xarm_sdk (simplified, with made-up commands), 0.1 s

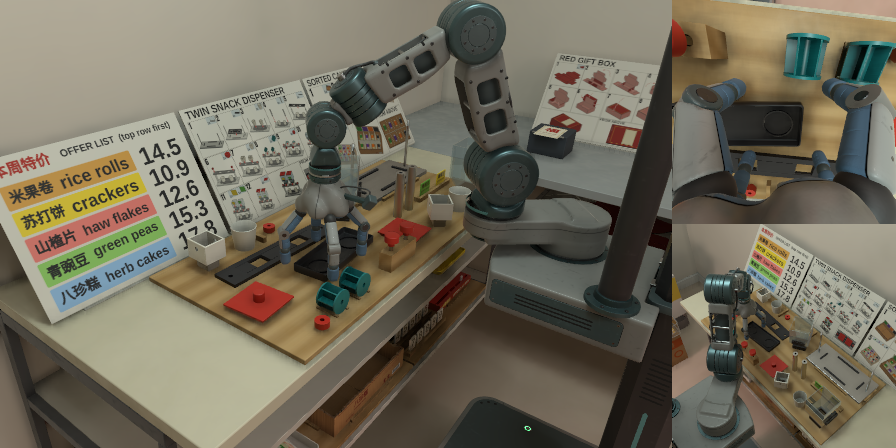R 438 324 60, 0 -1 -100, 64 77 0, 133, tips 0 -76 157, 76 0 157, 0 76 157, -76 0 157. Base. Camera -133 1082 607, 52 -72 -45, -81 -59 2
arm.set_servo_cartesian([438.0, 324.2, 60.0, -179.8, 0.3, 139.9])
arm.set_gripper_position(703)
arm.move_thumb(0.0, -75.6, 157.4)
arm.move_index(76.0, 0.0, 157.3)
arm.move_middle(0.0, 76.0, 157.3)
arm.move_ring(-76.0, 0.0, 157.3)
base.move(0.0, 0.0, 0.0)

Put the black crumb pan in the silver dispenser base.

arm.set_servo_cartesian([447.3, 310.8, 69.9, -179.8, 0.3, 140.0])
arm.set_gripper_position(702)
arm.move_thumb(0.0, -75.8, 157.4)
arm.move_index(75.9, 0.0, 157.2)
arm.move_middle(0.0, 75.9, 157.2)
arm.move_ring(-75.9, 0.0, 157.2)
